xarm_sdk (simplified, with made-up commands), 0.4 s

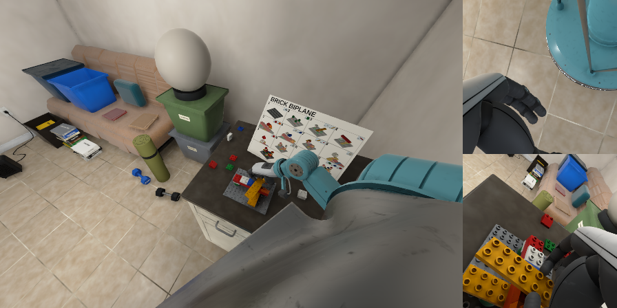R 290 -316 994, 0 0 -100, 96 27 0, 16, tips 17 25 107, 17 67 108, 6 45 63. L -75 280 593, -69 6 -72, -73 -3 69, 52, tips 15 -13 124, 21 -80 125, 4 -80 125. Base. Head -34 49. Camera 89 -44 1533, 54 -37 -75, -57 -82 0
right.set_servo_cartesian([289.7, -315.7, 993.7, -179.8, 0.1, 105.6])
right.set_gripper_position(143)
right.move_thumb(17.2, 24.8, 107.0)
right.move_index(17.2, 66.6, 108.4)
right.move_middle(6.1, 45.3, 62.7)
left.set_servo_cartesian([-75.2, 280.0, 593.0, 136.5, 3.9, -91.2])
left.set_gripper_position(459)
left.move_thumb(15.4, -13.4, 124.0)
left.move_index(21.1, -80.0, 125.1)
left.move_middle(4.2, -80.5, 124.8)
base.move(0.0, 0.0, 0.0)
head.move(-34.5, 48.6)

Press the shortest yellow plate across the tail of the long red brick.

right.set_servo_cartesian([378.6, -299.3, 984.7, -180.0, -0.1, 116.1])
right.set_gripper_position(10)
right.move_thumb(17.4, 33.2, 103.1)
right.move_index(19.1, 56.3, 103.8)
right.move_middle(6.1, 45.4, 62.7)
left.set_servo_cartesian([-75.0, 280.2, 592.9, 136.5, 3.9, -91.2])
left.move_thumb(14.8, -13.2, 123.7)
left.move_index(21.1, -80.2, 125.1)
left.move_middle(4.3, -80.6, 124.8)
base.move(0.2, 0.1, 0.0)
